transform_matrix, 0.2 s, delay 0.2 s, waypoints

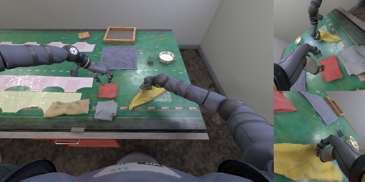R 590 -76 864, 1 0 -100, 93 37 1, 0, tips 16 43 121, 23 57 124, 6 55 123, -10 40 59, -21 41 53. L 548 192 993, 0 0 -100, -17 98 0, 32, tips 15 -23 124, 24 -70 125, 6 -70 125, -10 -40 66, -21 -39 60. Base. Head 0 55. Camera 122 0 1500, 57 0 -82, 0 -100 0
right matrix: -0.373 0.928 0.008 0.590 0.928 0.373 -0.003 -0.076 -0.006 0.007 -1.000 0.864; gripper: 0.000; thumb: 0.016 0.043 0.121; index: 0.023 0.057 0.124; middle: 0.006 0.055 0.123; ring: -0.010 0.040 0.059; little: -0.021 0.041 0.053
left matrix: -0.985 -0.174 0.004 0.548 -0.174 0.985 0.003 0.192 -0.005 0.002 -1.000 0.993; gripper: 0.032; thumb: 0.015 -0.023 0.124; index: 0.024 -0.070 0.125; middle: 0.006 -0.070 0.125; ring: -0.010 -0.040 0.066; little: -0.021 -0.039 0.060
base: 0.000 0.000 0.000
head: 0.001 0.960

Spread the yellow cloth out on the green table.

right matrix: -0.379 0.925 0.003 0.586 0.925 0.379 -0.007 -0.078 -0.008 0.000 -1.000 0.859; thumb: 0.017 0.054 0.116; index: 0.022 0.049 0.121; middle: 0.006 0.049 0.120; ring: -0.010 0.041 0.057; little: -0.021 0.042 0.051
left matrix: -0.985 -0.174 0.004 0.548 -0.174 0.985 0.003 0.192 -0.004 0.002 -1.000 0.994; gripper: 0.033; ring: -0.010 -0.040 0.065
head: -0.004 0.959
